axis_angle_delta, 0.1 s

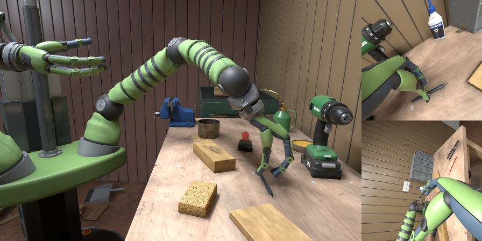R 478 -15 348, 31 94 12, 89 -24 -37, 118, tips 15 -28 141, 23 110 144, 6 110 144. L 768 303 44, -2 -7 -100, -74 -67 6, 26, tips 15 -21 147, 23 -62 144, 6 -62 144. Camera 1052 -286 335, -70 67 -24, 69 72 0

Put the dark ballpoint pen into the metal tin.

right position: 0.0 0.0 0.0; rotation: 0.15 -0.99 -0.06 0.1
left position: 0.1 -0.4 -0.6; rotation: 0.63 0.78 0.00 0.5; gripper: 2.6; thumb: 0.0 0.1 0.0; index: 0.0 0.0 0.0; middle: 0.0 0.0 0.0
